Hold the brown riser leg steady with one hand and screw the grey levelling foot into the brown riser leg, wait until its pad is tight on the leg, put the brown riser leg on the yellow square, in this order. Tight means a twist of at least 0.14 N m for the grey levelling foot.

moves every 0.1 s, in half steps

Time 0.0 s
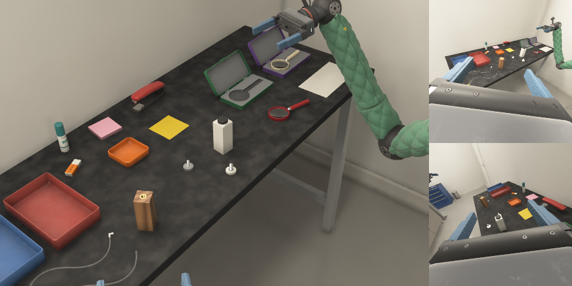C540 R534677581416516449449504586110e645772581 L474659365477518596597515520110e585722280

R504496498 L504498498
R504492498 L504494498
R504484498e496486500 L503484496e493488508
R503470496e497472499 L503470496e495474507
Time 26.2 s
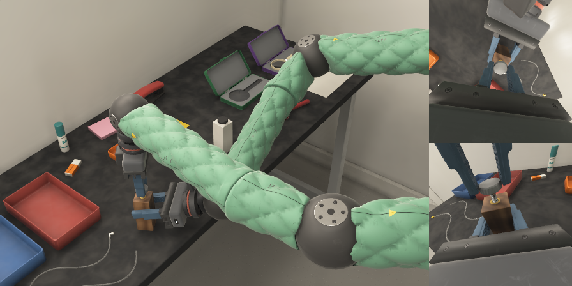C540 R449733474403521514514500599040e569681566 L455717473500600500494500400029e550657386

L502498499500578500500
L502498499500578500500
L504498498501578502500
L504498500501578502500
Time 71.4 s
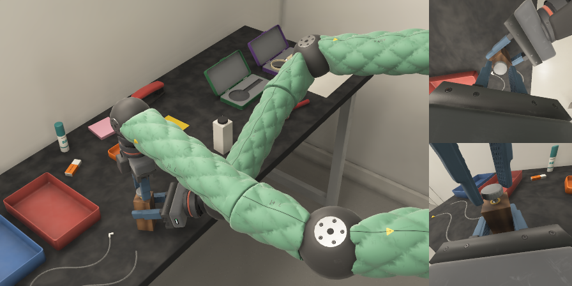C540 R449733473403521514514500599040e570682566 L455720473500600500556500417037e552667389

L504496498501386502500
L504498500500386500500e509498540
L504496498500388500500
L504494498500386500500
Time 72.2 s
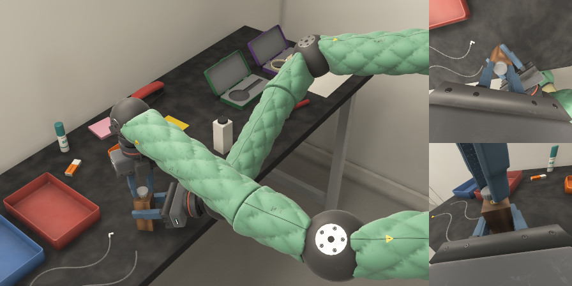C540 R449733473403521514514500599040e570682566 L455720473500600500590500544029e553671390

L504496498500546500500
L504496498500590500500
L504496498500610500500e501474529
L504496498500614500500
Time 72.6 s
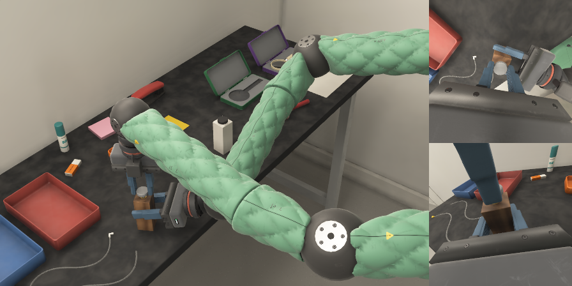C540 R449733473403521514514500599040e570682566 L455720473500600500600500492029e553669390

L504496498500612500500
L504496498501614502500
L504496498501614502500e500478527
L504496498500614500500
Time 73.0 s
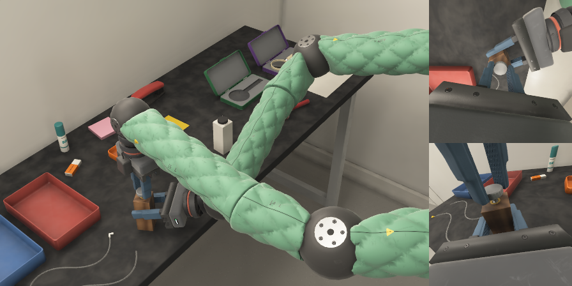C540 R449733473403521514514500599040e570682566 L455720473500600500553500415029e552667389

L504496498500612500500
L504496498500612500500
L504496498502614499500e503480530
L504496498502614499500
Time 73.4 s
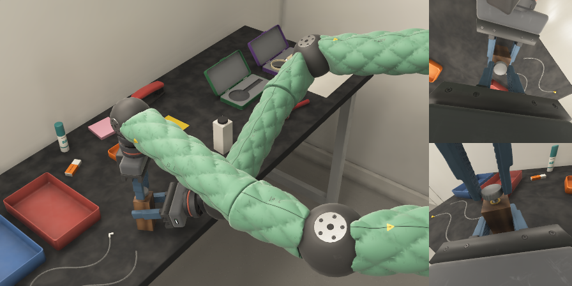C540 R449733474403522514514500599040e570681566 L455720473500600500485500401029e551665388

L504496498500616500500
L504496498500614500500
L504496498502614499500
L504496498502614499500e503484534
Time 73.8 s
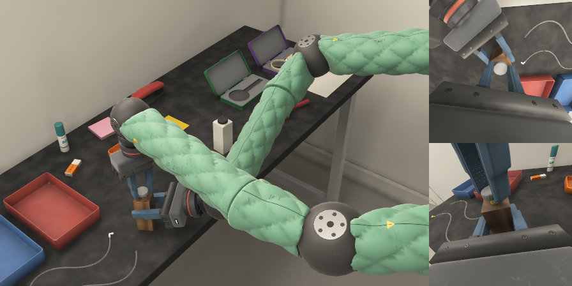C540 R449733474403522514514500599040e570681566 L455720473500600500412500453029e551663388

L504496500502616499500
L504496500500614500500
L504496500500612500500
L506496499502612499500
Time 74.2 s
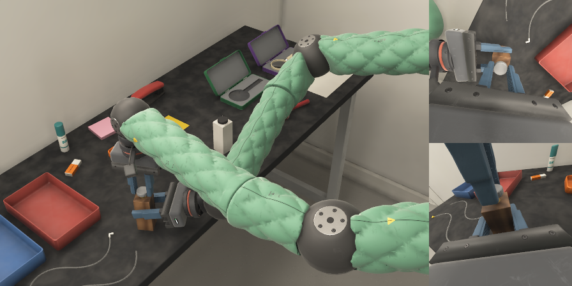C540 R449733474403522514514500599040e570681566 L455720473499600499406500533029e550661387

L505496497502614499500e502488535
L504496498500616500500
L504496500500612500500
L504496500500614500500
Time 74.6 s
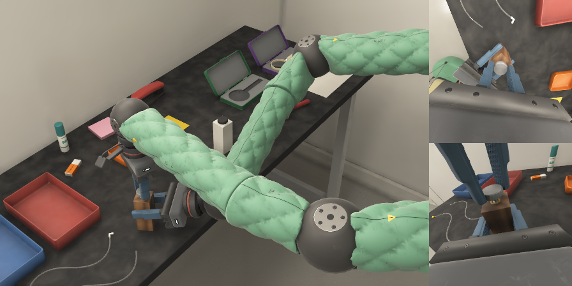C540 R449733473403521514514500599040e570682566 L455720473500600500460500592029e550660386

L506496499500612500500
L506496499500614500500e503490538
L505496497500616500500
L504496498500608500515
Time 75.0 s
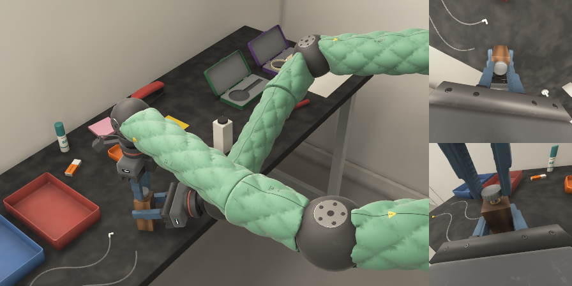C540 R449733473403521514514500599040e570682566 L455720473500600500541500591029e550658386

L504496498500568500508
L504496498500530500500
hold
hold
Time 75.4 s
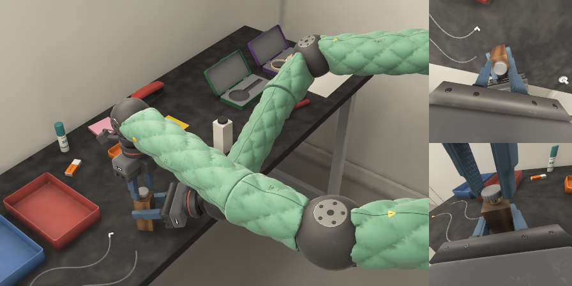C540 R449733473403521514514500599040e570681566 L455720473500600500560500580037e550658386

hold
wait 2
L504496498500454500500
L504496498500406500500e508502543
L506496499502386499500
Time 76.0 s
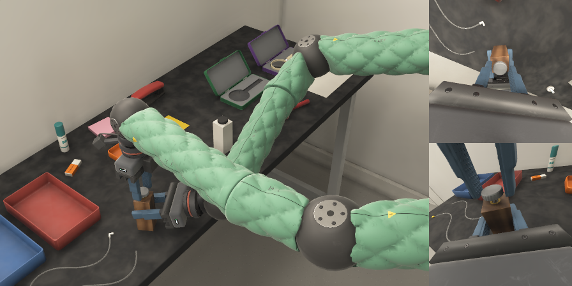C540 R449733473403521514514500599040e570682566 L455720473500600500532500595037e550658387

L505496497500386500500
L505498497500386500500
L504496498500386500500e509504540
L503496496500388500500
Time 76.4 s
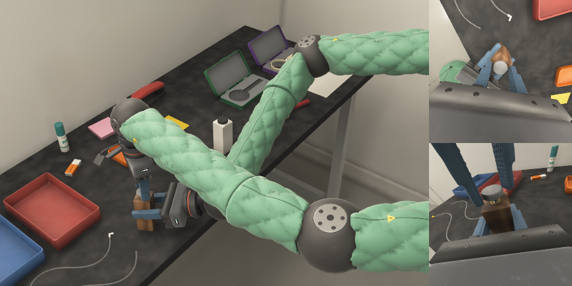C540 R449733473403521514514500599040e570682566 L455720473500600500461500592037e550660387

L503494496500384500500
L506498499500386500500e509504540
L504496498500384500500
L504494498500386500500
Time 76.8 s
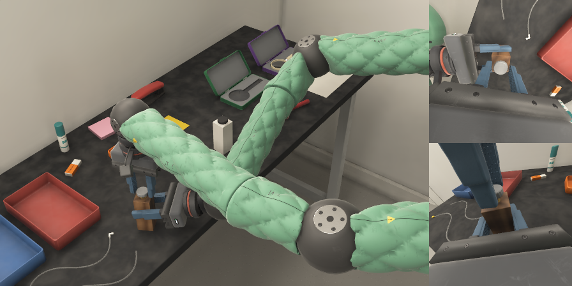C540 R449733473403521514514500599040e570682566 L455720473500600500406500533037e550661387

L505496497500384500500
L505496497500386500500e508504539
L504498498500384500500
L503496496500386500500
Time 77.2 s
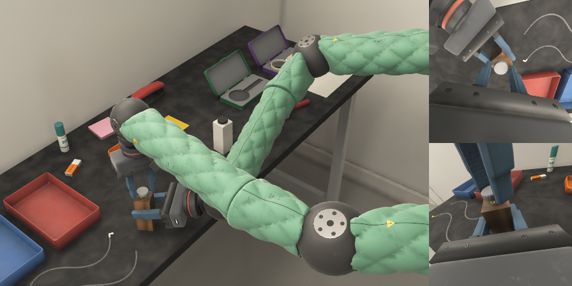C540 R449733473403521514514500599040e570682566 L455720473500600500417500444037e551663388

L505496497500384500500e508502539
L504496498501388502500
L504496498501386502500
L505496497500384500500
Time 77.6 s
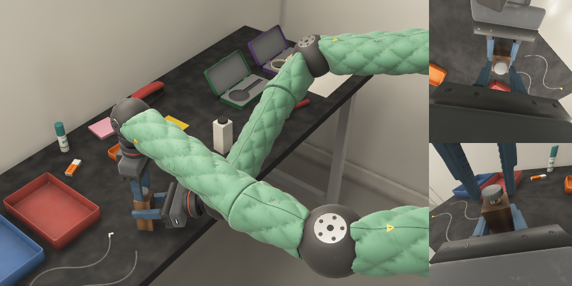C540 R449733473403521514514500599040e570681566 L455720473500600500487500401037e551665388

L504496498500386500500e509498540
L504496498500386500500
L504496498500386500500
L506496499502386499500
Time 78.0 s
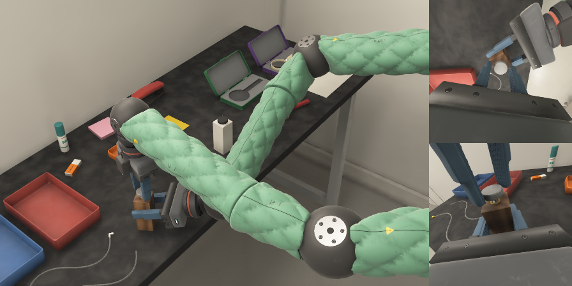C540 R449733473403521514514500599040e570682566 L455720473500600500556500417037e552667389

L505496497501386502500e505502538
L504496498501386502500
L504496498500386500500
L506496499502386499500e505498542
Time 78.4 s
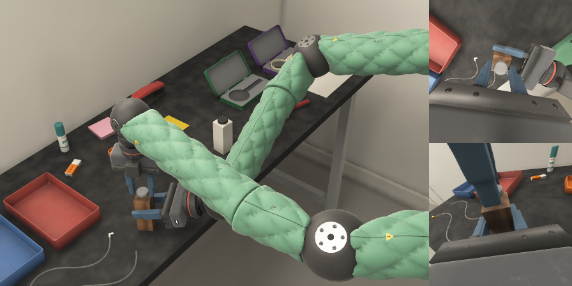C540 R449733473403521514514500599040e570682566 L455720473500600500599500486037e553670390

L504496498500392500463
L503496496500434500500
L505496497500484500500
L505496497501544502500
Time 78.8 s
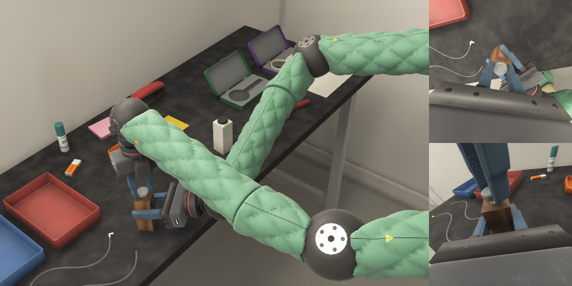C540 R449733473403521514514500599040e570682566 L455720473500600500590500543029e553671391

L504496498501590502500e499476525
L504496498500612500500
L504496498500612500500
L504496498500612500500
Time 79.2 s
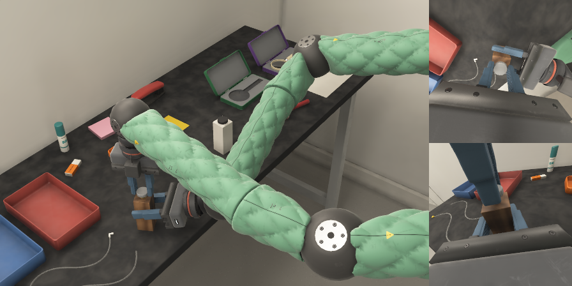C540 R449733473403521514514500599040e570682566 L455720473500600500596500472029e553669390

L504496498501612502500e499476525
L504496498501612502500
L503496496501614502500
L504496498500616500500
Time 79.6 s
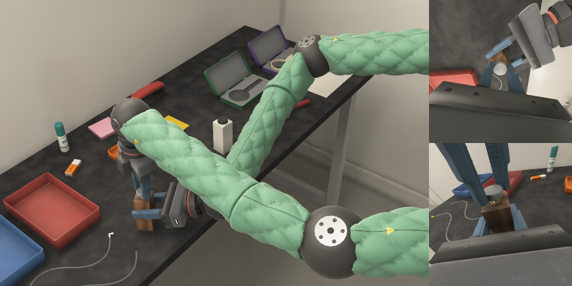C540 R449733473403521514514500599040e570682566 L455720473500600500546500411029e552666389

L504496498500614500500
L504496498500614500500e502480532
L504496498502614499500
L504496498502616499500
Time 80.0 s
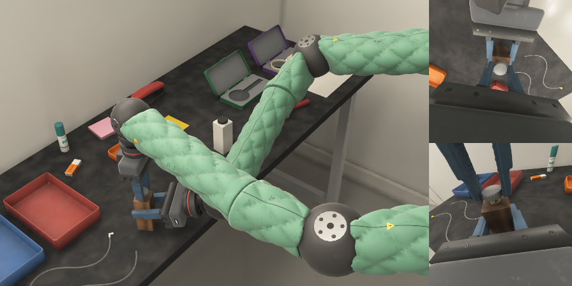C540 R449733474403522514514500599040e570681566 L455720473500600499465499406029e551664388

L504496498502616499500
L504496498502614499500e503486534
L504496500502612499500
L504496500502612499500
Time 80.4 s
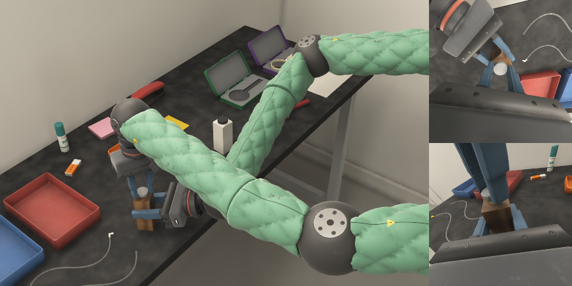C540 R449733474403522514514500599040e570682566 L455720472500600499407500464029e551662387

L504496500502612499500
L504496500502612499500e506488535
L504496500502614499500
L504496500500614500500
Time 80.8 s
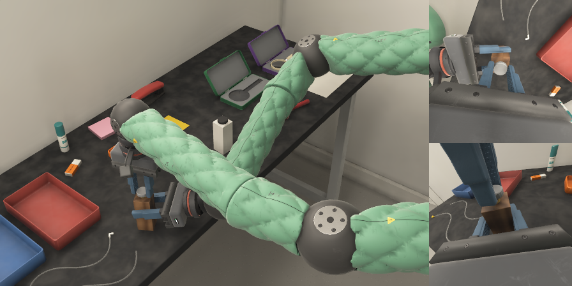C540 R449733474403522514514500599040e570681566 L455720472500600500410500543029e550661386

L504496500500614500500
L506496499500612500500e501490539
L506496499500614500500
L506496499500612500500
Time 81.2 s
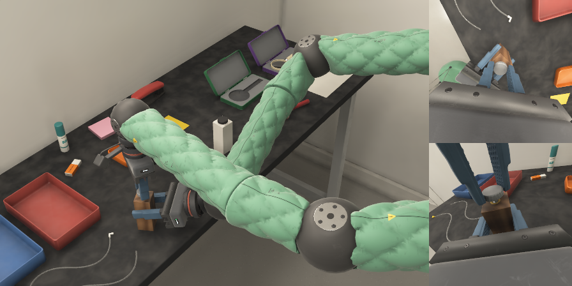C540 R449733473403521514514500599040e570682566 L455720473499600500470500595029e550659386

L504496500500614500500
L504496498499614498500e508492543
L505496497500606500515
L505496497500568500508
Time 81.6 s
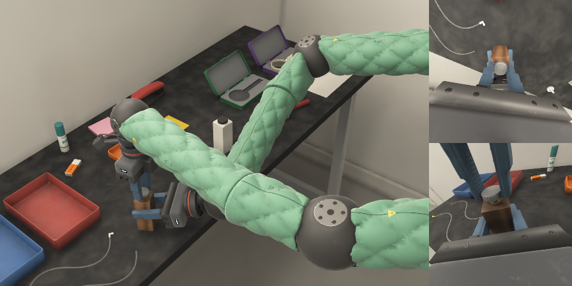C540 R449733473403521514514500599040e570682566 L455720473500600500549500587034e550658386

L504496498500530500500
hold
hold
hold
hold
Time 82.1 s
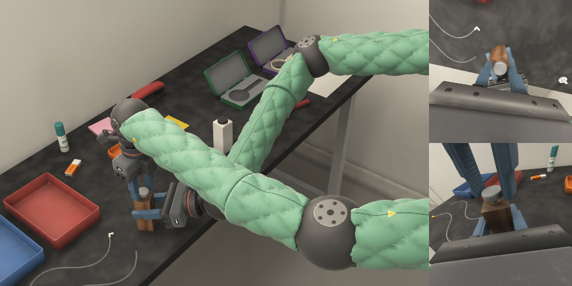C540 R449733473403521514514500599040e570682566 L455720473500600500560500580037e550658386

hold
L505496497500454500500
L505496497500408500500e507504541
L504496498500388500500
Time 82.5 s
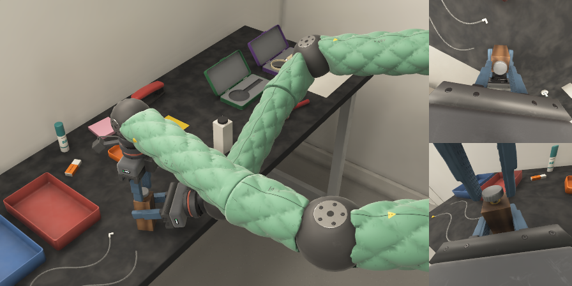C540 R449733473403521514514500599040e570682566 L455720473500600500522500598037e550658386

L504496498500388500500
L505498497500384500500e509506540
L505498496500386500500
L503494496501386502500
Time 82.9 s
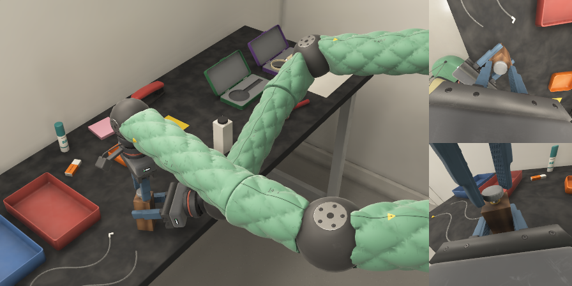C540 R449733473403521514514500599040e570682566 L455720473500600500442500582037e550659387

L505496497500386500500
L504496498500386500500e508500543
L504496500500386500500
L504494498501386502500
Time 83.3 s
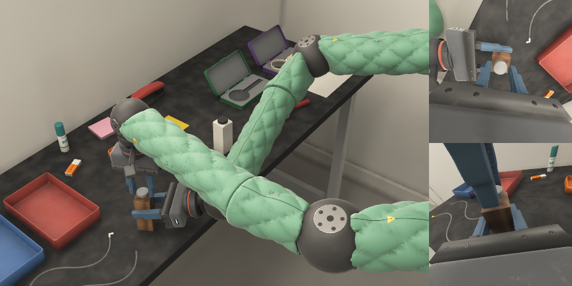C540 R449733473403521514514500599040e570682566 L455720473500600500403500522037e550661387

L505496497500386500500
L503496496500388500500
L504498498500388500500e509502542
L505498497500386500500
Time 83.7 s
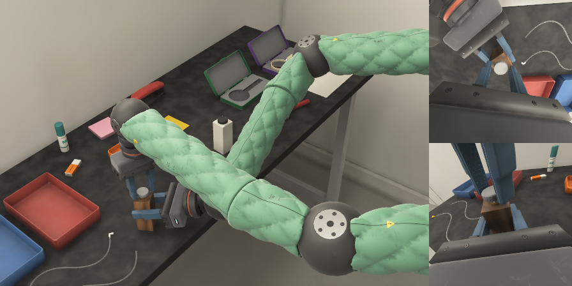C540 R449733473403521514514500599040e570682566 L455720473500600500424500434037e551663388

L504496498500386500500
L504496498503388501500e505502538
L504496498501384502500
L505494496500386500500
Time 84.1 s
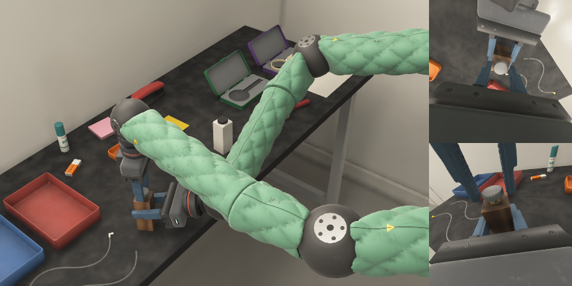C540 R449733473403521514514500599040e570682566 L455720473500600500487500401037e551665388

L506496499502386499500
L504496498500384500500e510500539
L504498500500386500500
L504494498500388500500
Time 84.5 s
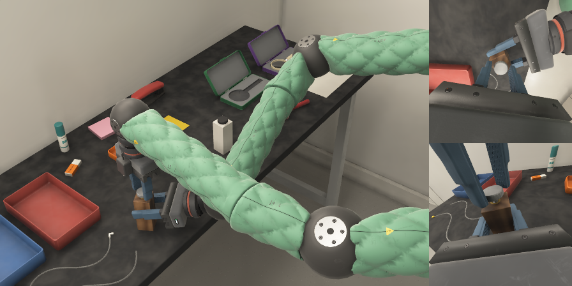C540 R449733473403521514514500599040e570682566 L455720473500600500572500431037e552667389

L505496497500388500500e508498539
L504496498501386502500
L504496498501384502500
L505498497500388500500
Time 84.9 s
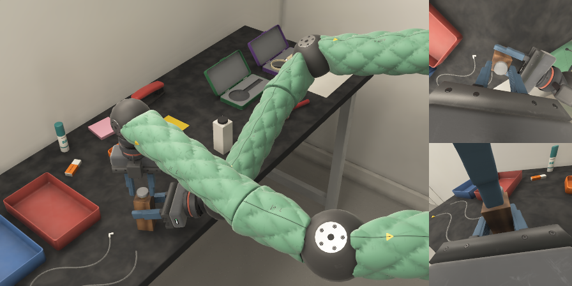C540 R449733473403521514514500599040e570682566 L455720473500600500600500507037e553670390

L506496499500394500463e506494539
L504496498500434500500
L503494496500486500500
L504496498500546500500
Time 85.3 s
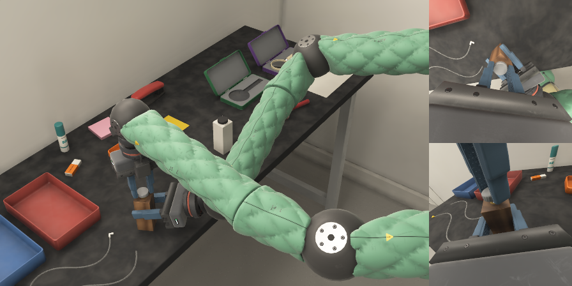C540 R449733473403521514514500599040e570681566 L455720473500600500590500543029e553670391

L504496498501590502500
L504496498500608500500
L504496498500614500500e501476529
L504496498500612500500
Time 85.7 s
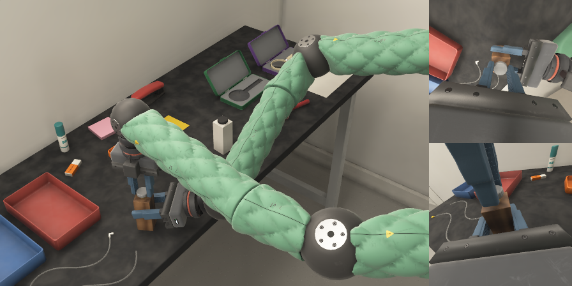C540 R449733473403521514514500599040e570682566 L455720473500600500593500462029e552669390

L504496498500612500500
L504496498500612500500e503480530
L504496498502612499500
L504496498502612499500
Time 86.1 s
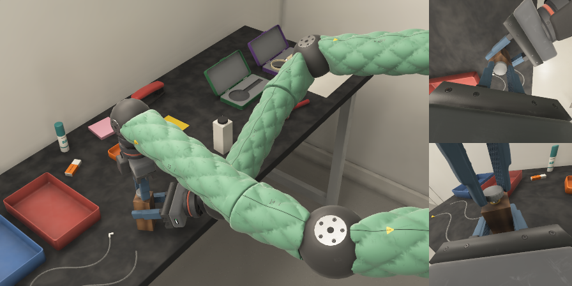C540 R449733473403522514514500599040e570682566 L455720473500600500536500407029e552666389

L504496498500614500500e503480534
L504496498501614502500
L504496498503616501500
L504496498502614499500
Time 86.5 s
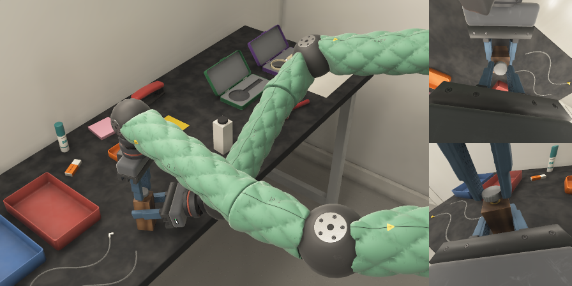C540 R449733474403522514514500599040e570681566 L455721473500600500455500411029e551664388

L504496498500614500500e502484537
L504496500500614500500
L504496498502614499500
L504496498502614499500
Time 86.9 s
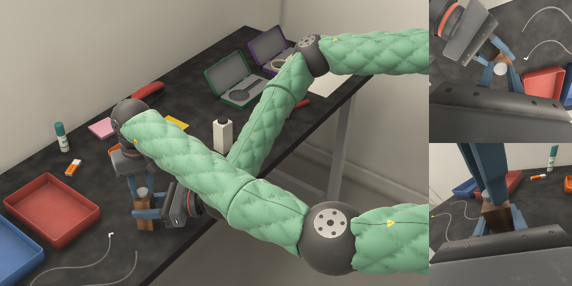C540 R449733474403522514514500599040e570681566 L455721473500600500404500472029e551663387

L504496500502614499500e504486536
L504496500500614500500
L504496500500614500500
L504496500500614500500
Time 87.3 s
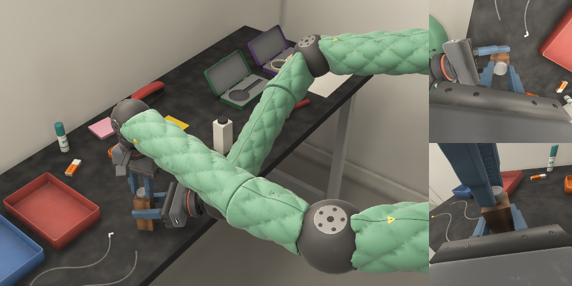C540 R449733474403522514514500599040e570681566 L455721473499600500410500543029e550661387

L506496499500612500500
L505496497500614500500e501488538
L505496497499614498500
L504496498499616498500
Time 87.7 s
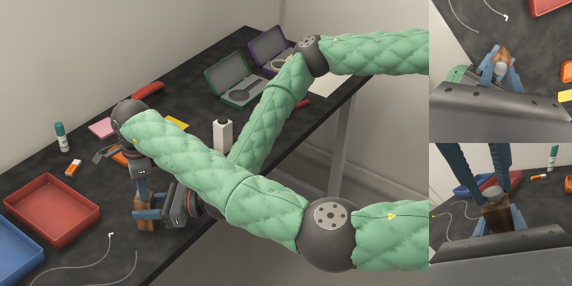C540 R449733473403521514514500599040e570682566 L455721472500600500480500598029e550659386

L504496500500612500500
L504496500500614500500
L505496497500606500515e505494538
L505496497500570500508
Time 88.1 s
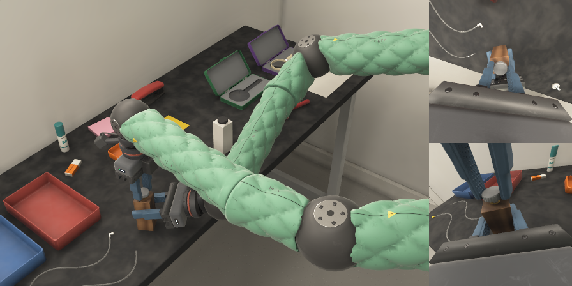C540 R449733473403521514514500599040e570682566 L455721473500600500555500584029e550658386

L504496498500530500500
L504496498
hold
L505496496500500500500
hold
L504496498
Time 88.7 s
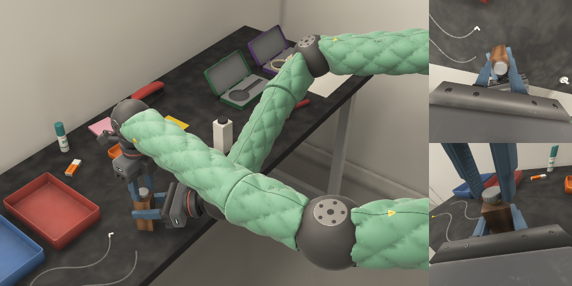C540 R449733473403521514514500599040e570682566 L455721473500600500560500580037e550658386

hold
hold
hold
L505496496502454499500
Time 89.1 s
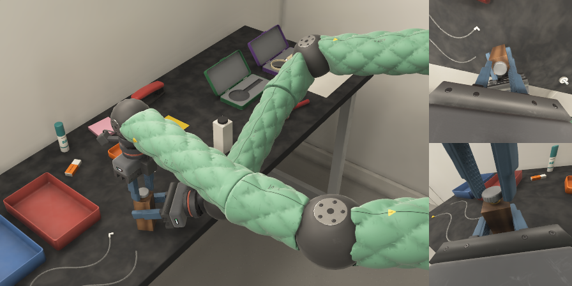C540 R449733473403521514514500599040e570682566 L455721473500600500560500580037e550658387

L503496496502408499500
L504496498500386500500e509504540
L506496499500388500500
L505494497500386500500
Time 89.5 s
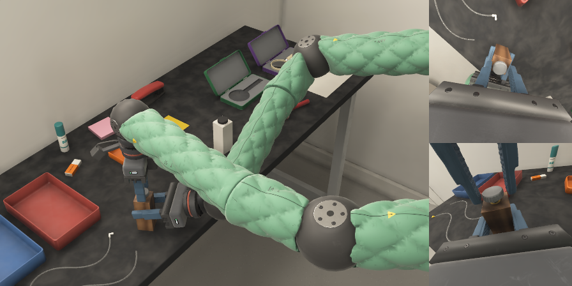C540 R449733473403521514514500599040e570682566 L455721473500600500491500600037e550659386

L504496498500386500500
L504498498500384500500e508504543
L505498497500384500500
L505494496500384500500
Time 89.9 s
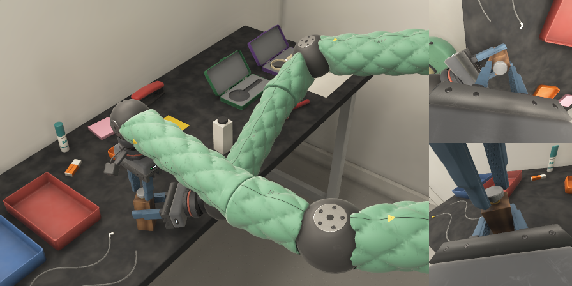C540 R449733473403521514514500599040e570682566 L455721473500600500427500568037e550660386

L505496497500386500500
L504496498500386500500e507498541
L504496500500384500500
L504494498500386500500
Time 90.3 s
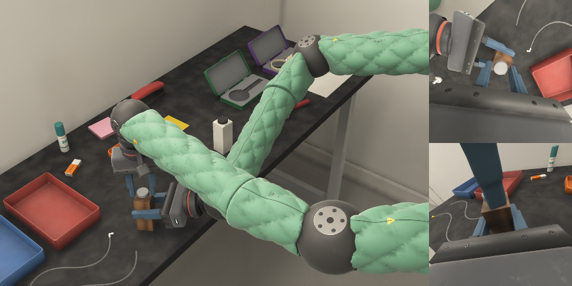C540 R449733473403521514514500599040e570682566 L455720473500600500402500481037e550661387

L504496498500388500500
L503496496500386500500
L505496497500384500500e508502539
L505496497500386500500
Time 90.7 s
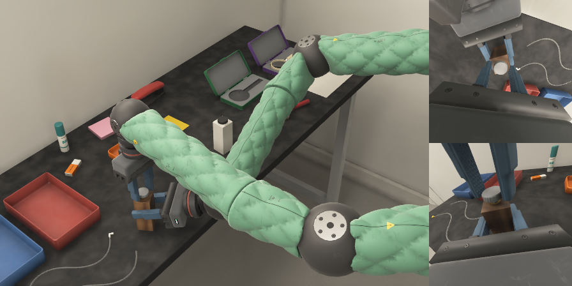C540 R449733473403521514514500599040e570682566 L455721473500600500448500415037e551664388

L504494498501386502500
L504496498501386502500
L504496498500386500500e509500542
L505498497502386499500
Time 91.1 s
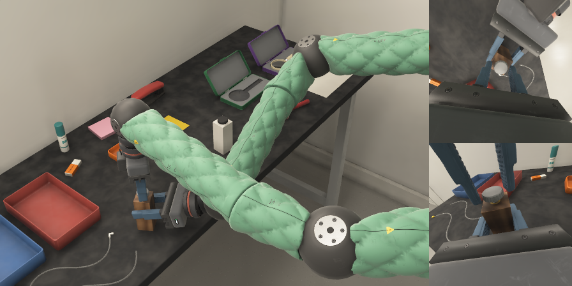C540 R449733473403521514514500599040e570682566 L455720473499600500518500402037e552666388

L505496497500386500500
L505496497500386500500e507500541
L504494500500386500500
L504496498501384502500
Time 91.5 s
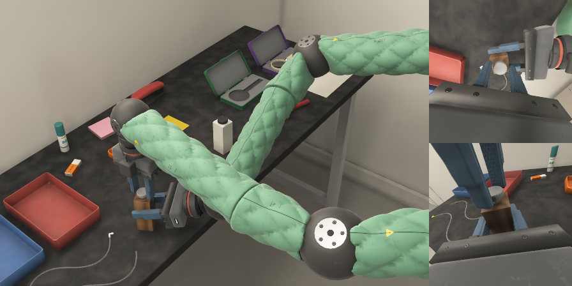C540 R449733473403521514514500599040e570682566 L455720473500600500584500446037e552668389

L504496500501386502500e508500539
L504496498500388500500
L504496498500394500463
L505498497500436500500
